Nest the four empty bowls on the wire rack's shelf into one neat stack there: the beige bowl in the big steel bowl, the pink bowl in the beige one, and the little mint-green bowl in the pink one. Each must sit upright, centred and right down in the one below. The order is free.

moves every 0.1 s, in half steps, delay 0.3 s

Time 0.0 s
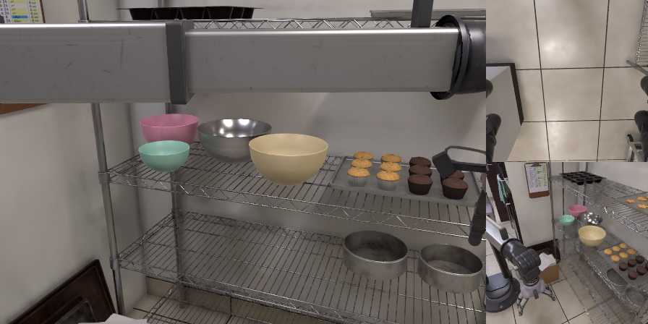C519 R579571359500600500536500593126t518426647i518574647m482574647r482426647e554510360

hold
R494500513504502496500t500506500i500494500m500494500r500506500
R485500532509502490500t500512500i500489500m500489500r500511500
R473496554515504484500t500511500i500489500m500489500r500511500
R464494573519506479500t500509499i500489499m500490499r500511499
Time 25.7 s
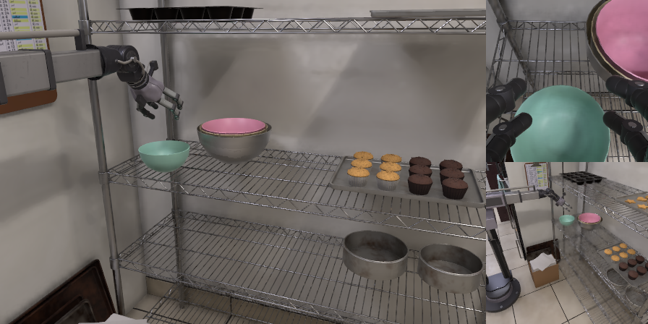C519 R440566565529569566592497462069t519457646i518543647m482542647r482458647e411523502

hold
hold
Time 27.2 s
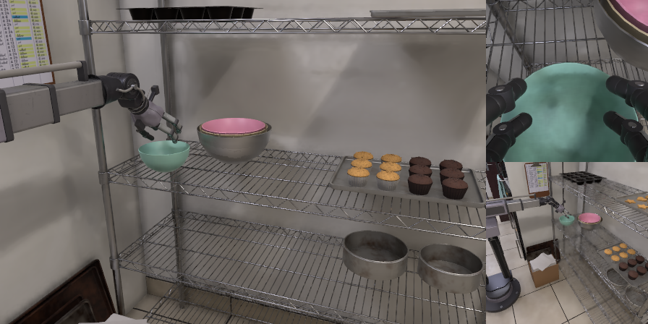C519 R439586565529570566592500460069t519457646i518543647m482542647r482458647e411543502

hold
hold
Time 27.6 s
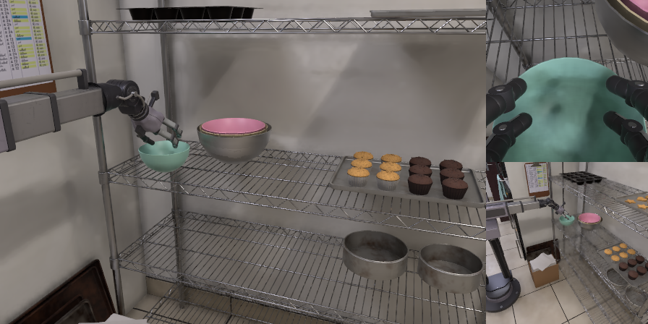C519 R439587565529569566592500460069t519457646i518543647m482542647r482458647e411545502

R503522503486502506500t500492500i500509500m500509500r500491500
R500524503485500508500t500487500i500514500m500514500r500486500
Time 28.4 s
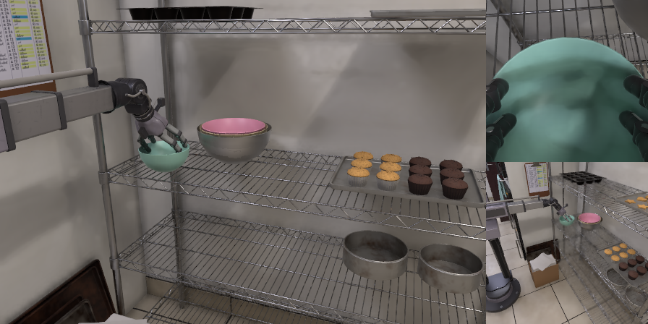C519 R439595566523582552591500459103t519440647i518559647m482559647r482441647e415545511

R500508503494500503500t500498500i500502499m500503499r500497499
R501504501496500502500t500497500m500504499r500496499
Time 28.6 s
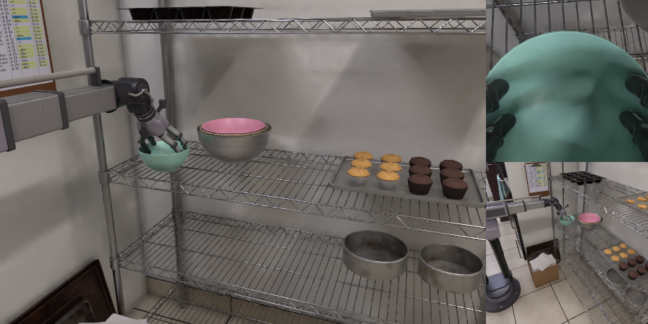C519 R439597566522584549591500459102t519441647i518559647m482558647r482442647e415545513

R501504501m500505499r500495499
R500502503499500501500t500496499i500503499m500506498r500494498
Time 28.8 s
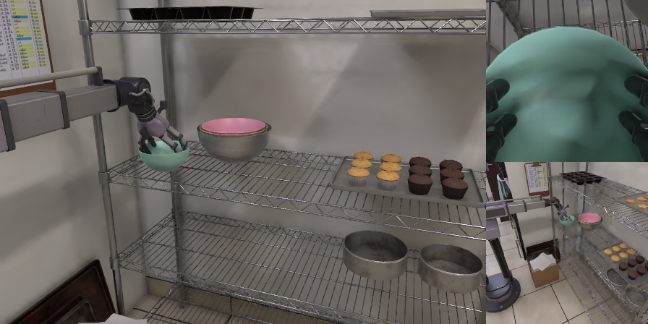C519 R439598566521586547591500459101t519442647i518559647m482557647r482443647e416545514

R500502503499500501500t500495499m500507498
Ri500504499r500493498
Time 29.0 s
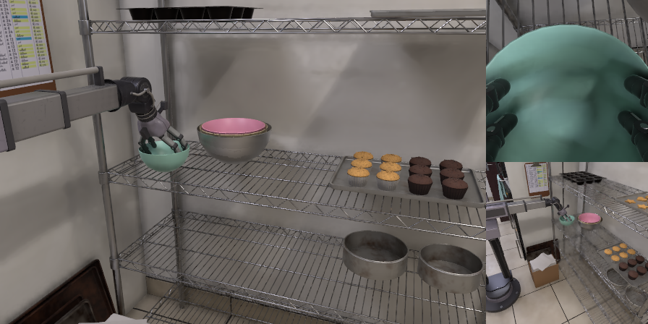C519 R439598565521586546591500459101t519442647i518559647m482557647r482443647e416545514

Rt500494499m500508499r500492499
Rm500509498r500491498
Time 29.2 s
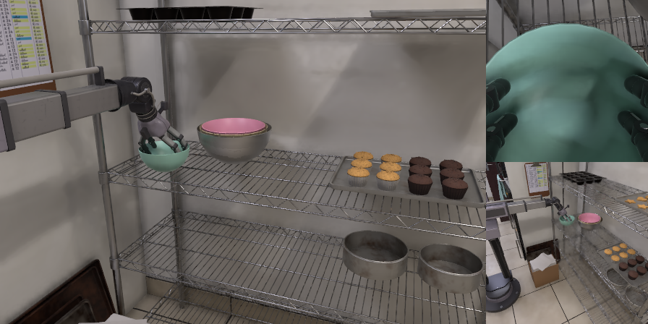C519 R439598566520587546591500459101t518442647i518559646m482557647r482443647e416545515

Rt500493499i500505500m500510498r500491498
Rr500491498
Rm500511498r500490498
R499492501t500492498i500506499m500512497r500490497e500490500
R499476501i500507499r500490497e500474500
R500456500t500492498m500513496r500490497e500462497
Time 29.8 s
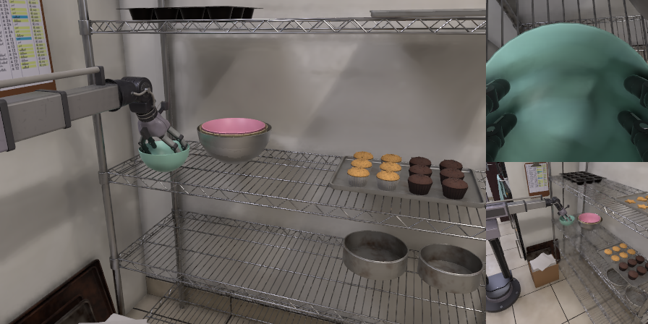C519 R439598565520587545591500459101t518442647i518558647m482557648r482442647e416545515

R501444499i500508499m500514496r500489497e500454494
R500442500t500492499e498454493
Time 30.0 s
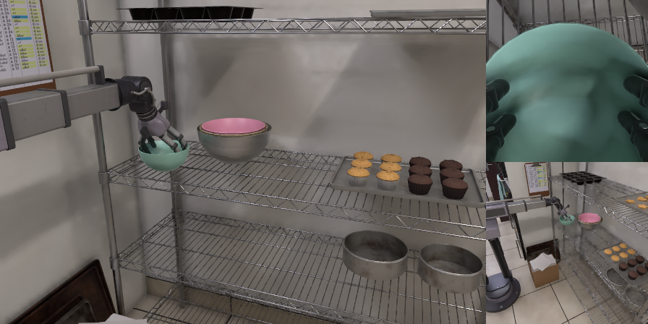C519 R439596566520587545591500459101t518441647i518558647m482557648r482442647e416543515

R500446500m500515496r500488497e498456496
R500452500t500491498i500509498m500515495e500456503
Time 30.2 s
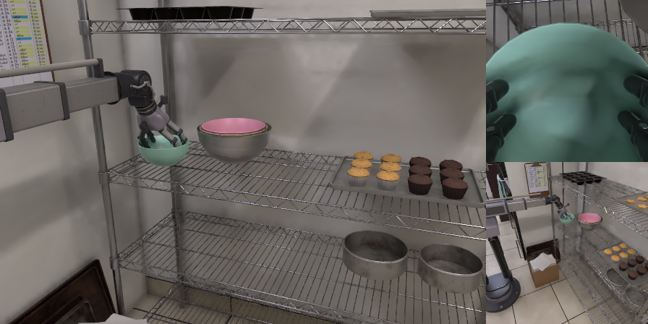C519 R439591566521586546591500459102t518441646i518558647m482557648r482442647e416538514

R500468500t501491498m500516495r500487496e503462508
Ri500509498e503482506
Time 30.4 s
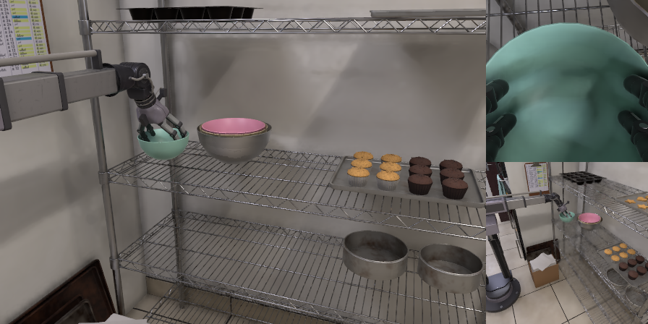C519 R439585566521586547591500459102t518441647i518559647m482557648r482442647e416533514

R500498500i500510498m500517495
Rt501490498i500510497m500517494
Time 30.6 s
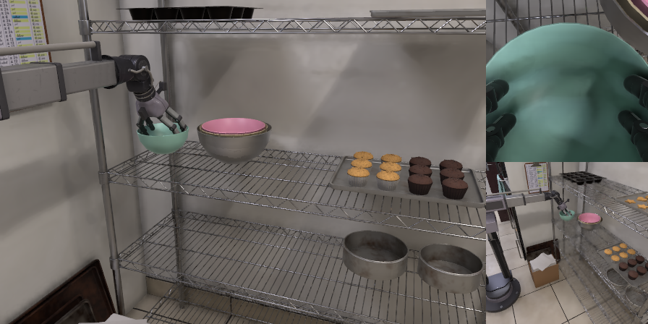C519 R439582566520587546591500459102t518441647i518559647m482558648r482441647e416528515

Rr500486496
Rm500518494
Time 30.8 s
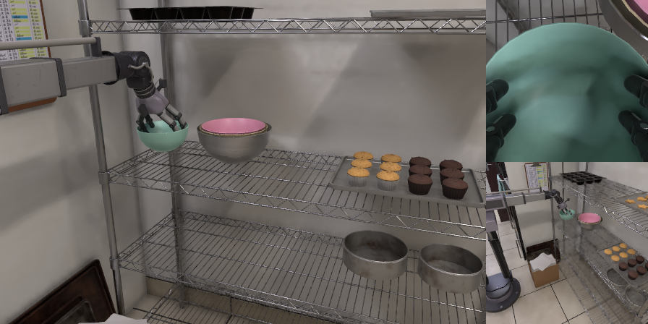C519 R439581566520587546591500459102t518441646i518559647m482558648r482441647e416528515

R504496501501500499500t501489498i500510497m500518494r500486495
R513486504510502495500r500485495
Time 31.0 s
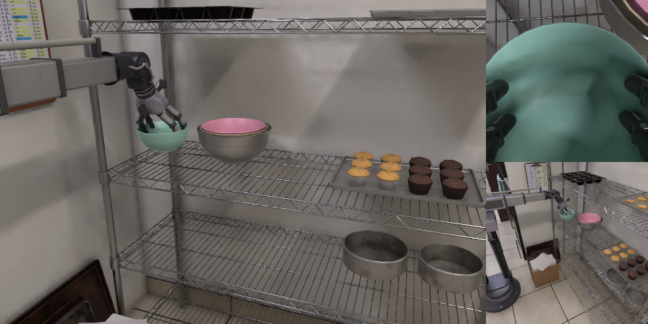C519 R439581566520587546591500459103t518441646i518559647m482558647r482442647e416528515

R522476506518502489500i500510498m500519494
R530466508525502485500i500510498m500519493
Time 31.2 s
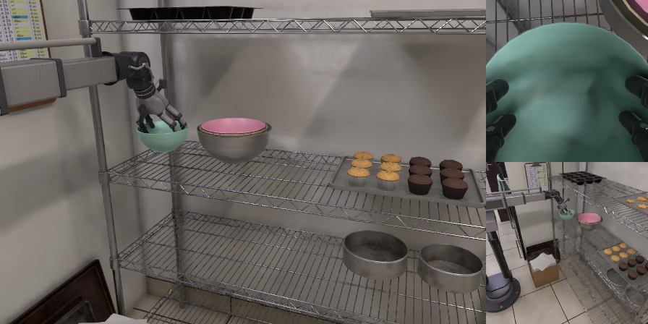C519 R439581566521586546591500459103t518441647i518560646m482558647r482441647e416528515

R540456515530504484500m500520493r500484495
R549452517532504483500
